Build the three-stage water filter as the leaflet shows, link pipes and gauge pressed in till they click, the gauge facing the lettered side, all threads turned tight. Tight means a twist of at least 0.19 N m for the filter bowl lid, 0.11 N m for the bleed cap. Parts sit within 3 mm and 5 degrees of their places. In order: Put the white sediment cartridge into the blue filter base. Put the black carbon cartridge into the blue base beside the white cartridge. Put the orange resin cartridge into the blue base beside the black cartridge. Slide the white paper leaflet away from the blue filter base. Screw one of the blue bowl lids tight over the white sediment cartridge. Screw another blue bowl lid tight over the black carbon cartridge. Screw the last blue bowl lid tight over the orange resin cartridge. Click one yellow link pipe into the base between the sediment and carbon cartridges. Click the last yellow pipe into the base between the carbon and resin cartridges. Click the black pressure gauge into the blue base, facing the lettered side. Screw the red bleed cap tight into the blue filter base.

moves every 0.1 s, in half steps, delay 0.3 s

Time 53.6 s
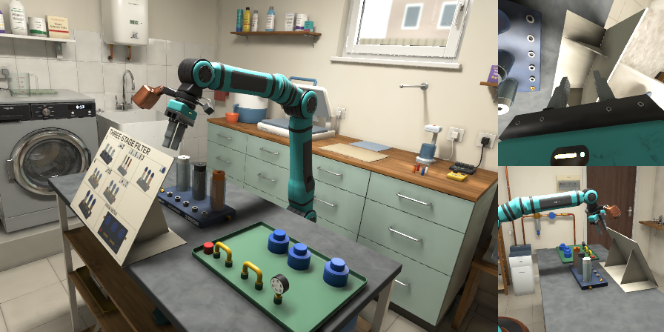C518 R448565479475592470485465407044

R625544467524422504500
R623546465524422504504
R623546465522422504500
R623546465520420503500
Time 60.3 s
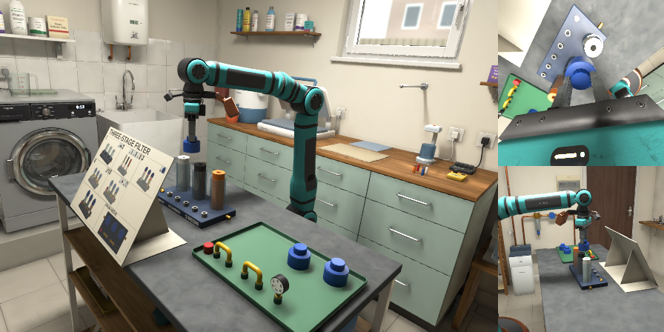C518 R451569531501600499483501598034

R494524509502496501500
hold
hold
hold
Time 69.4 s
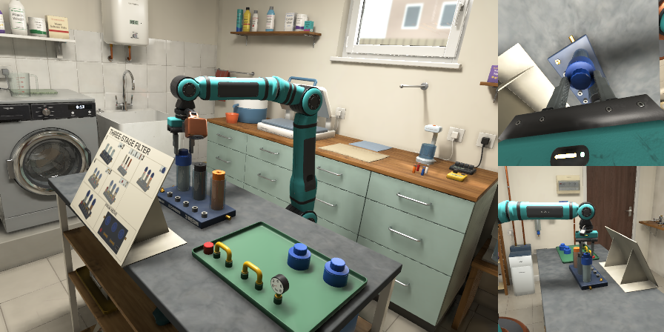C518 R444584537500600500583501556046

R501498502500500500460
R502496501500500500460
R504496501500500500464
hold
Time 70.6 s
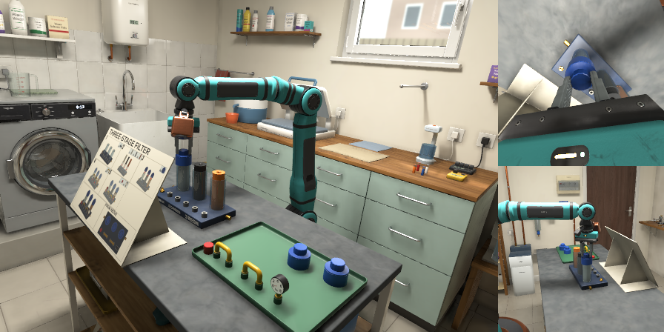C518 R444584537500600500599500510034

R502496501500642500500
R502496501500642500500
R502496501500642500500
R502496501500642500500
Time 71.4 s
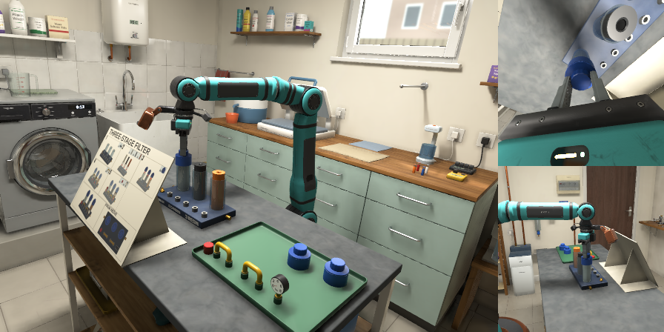C518 R444584537500600500500500400034

R502496501500642500500
R502496501498642499500
R502496501498642499500
R502496501498642499500
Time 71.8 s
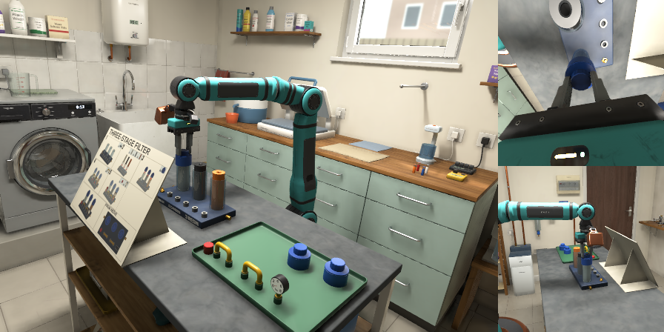C518 R444584537500600500425500433034

R502496501498640499500
R502496501498640499500
R502496501498630499500
R502496501498590499500
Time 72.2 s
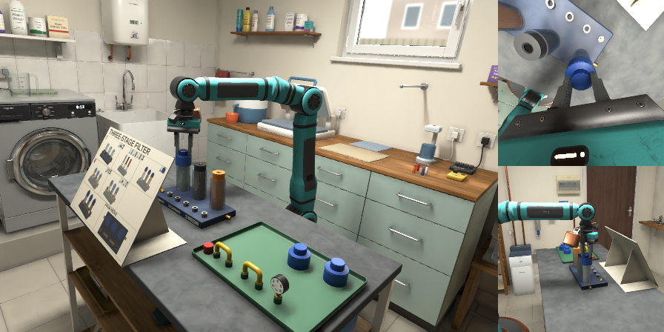C518 R444584537500600500401500511034

R502496501498546499511
hold
hold
hold
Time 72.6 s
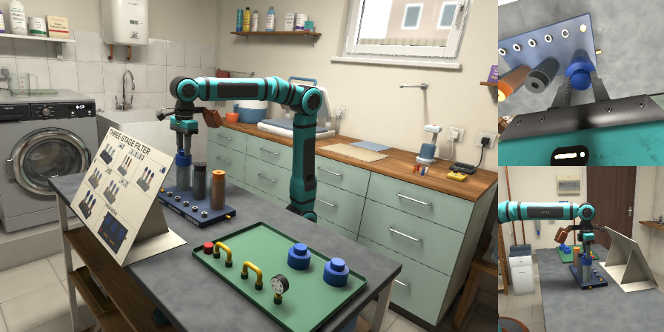C518 R444585537500600500430500572034

hold
hold
R501498502500452500500
R501498502500406500500
R501498502500368500500
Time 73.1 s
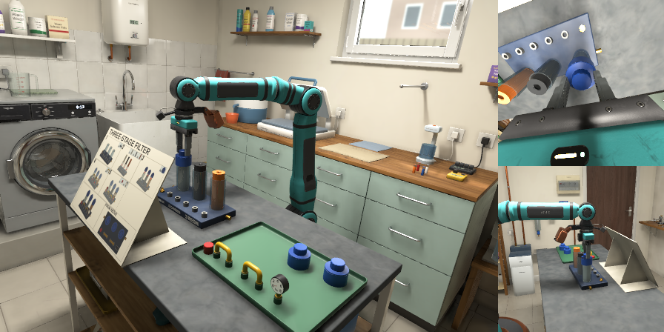C518 R444584537500600500432500573045

R503496503499360502500
R503496503499360502500
R503496503499360502500
R501498502499360502500
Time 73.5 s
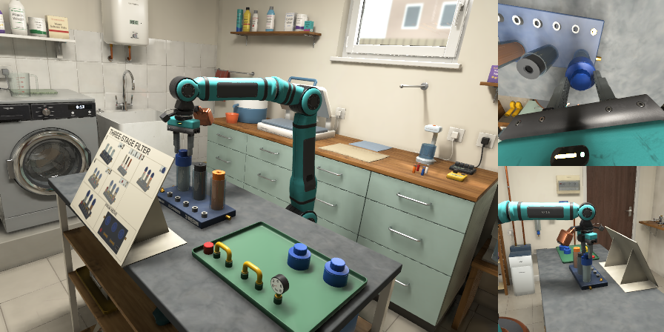C518 R444584537501600500404501529045

R502498501499360502500
R502498501499360502500
R501498502499360502500
R501498502500358500500
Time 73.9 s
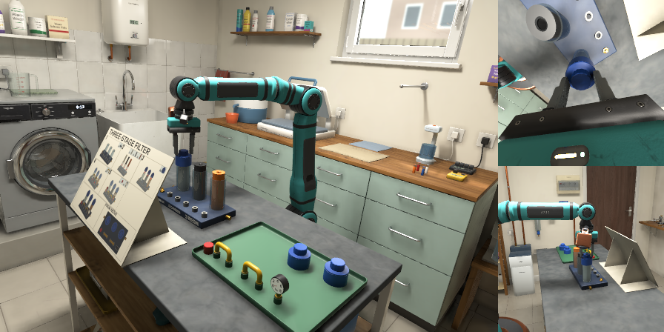C518 R444584537500600500414500449045

R501498502500358500500
R501496502500360500500
R501496502498360501500
R503496503498360501500
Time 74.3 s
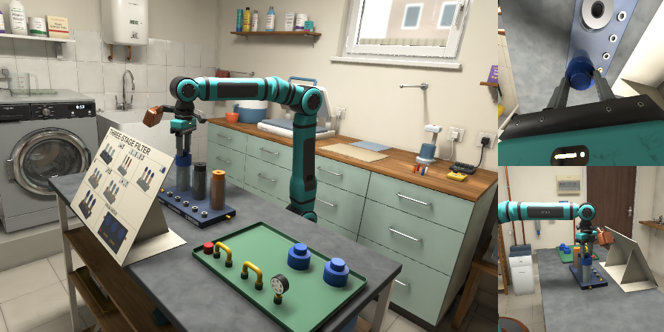C518 R444584537500600500470500404045

R503498503498360499500
R501498502500360500500
R501498502500360500500
R501498502498360499500
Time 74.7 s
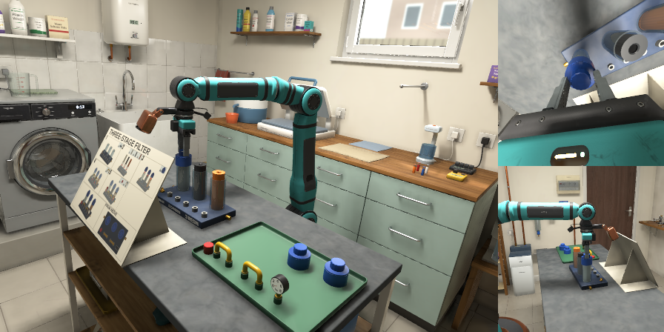C518 R444584537500600500560500420045

R501496502498368499500
R501498502500406500500
R502498501500450500500
R502498501
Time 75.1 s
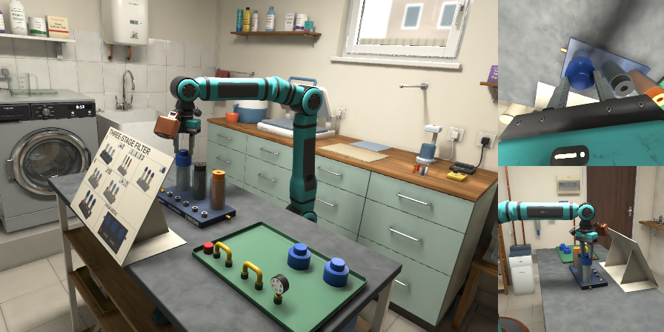C518 R445584537500600500600500491045

hold
hold
R501496502500502500460
R503496503500502500460
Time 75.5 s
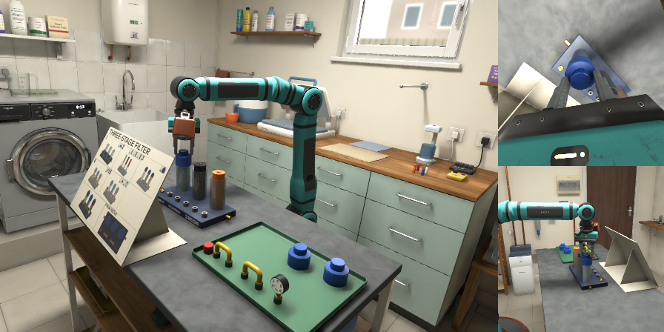C518 R445584537500600500597500523045

R501496502500500500460
hold
R501498502500508500500
R501498502500546500500
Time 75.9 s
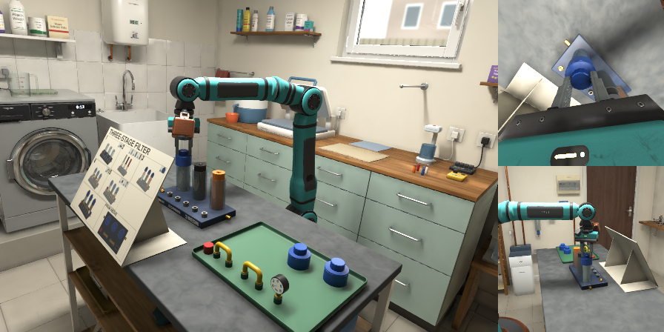C518 R444584537500600500598500522034

R501498502500592500500
R501498502500626500500
R503498503500638500500
R503498503500640500500
R503498503500640500500
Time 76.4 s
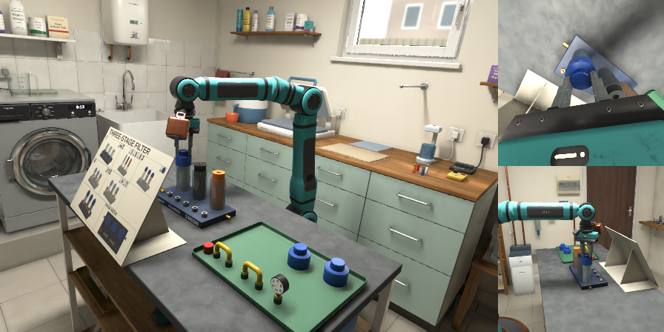C518 R444584537500600500600500500034

R503498503500640500500
R503498503500640500500
R504498501500640500500
R504498501500642500500
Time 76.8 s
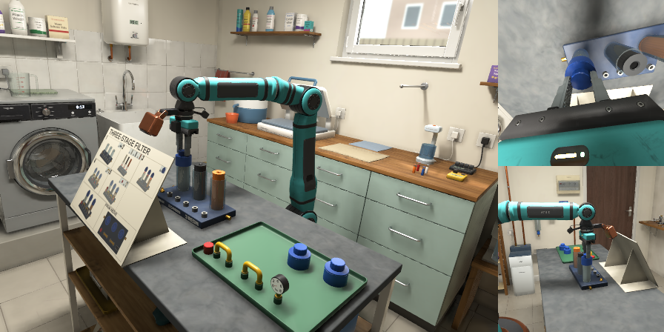C518 R444585537500600500568500427034

R504498501500642500500
R504498501500640500500
R504498501500640500500
R504498501500640500500
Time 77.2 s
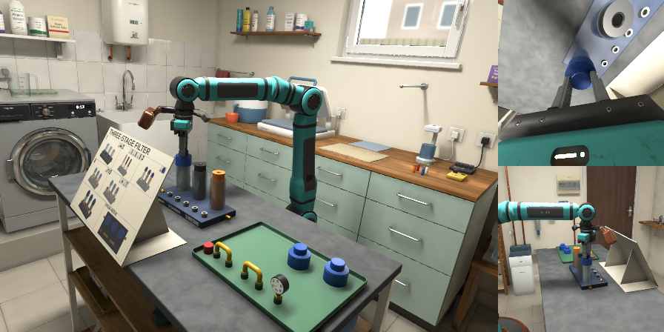C518 R444585537500600500491500400034

R504498501500640500500
R502498501500640500500
R502498501500640500500
R502498501500642500500
